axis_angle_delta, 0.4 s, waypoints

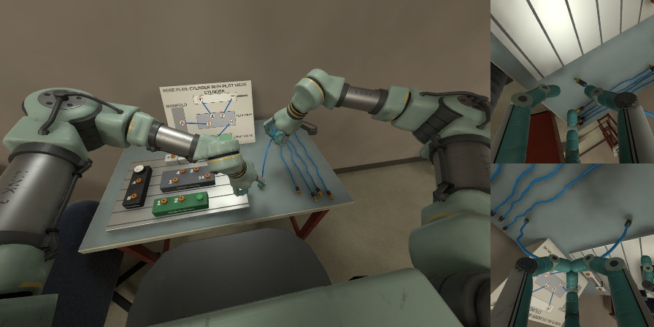R 570 -209 183, 36 21 -91, -51 86 -1, 3, tips 0 -9 133, 7 3 133, -10 6 134. L 429 -94 103, 24 -34 -91, 97 13 21, 44, tips 0 30 147, 26 -15 147, -26 -15 147. Base. Head -10 48. Camera 104 -15 585, 66 -12 -75, -17 -98 0

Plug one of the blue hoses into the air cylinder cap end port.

right position: 0.0 0.0 0.0; gripper: 0.0; thumb: 0.0 0.3 -0.3; index: -0.5 -0.2 -0.4; middle: 0.6 -0.4 -0.5
left position: 4.6 -3.6 -2.3; rotation: 0.45 0.79 -0.43 28.0; gripper: 4.5; thumb: 0.0 0.0 0.0; index: 0.0 0.0 0.0; middle: 0.0 -0.1 0.0
base: 0.0 0.0 0.0
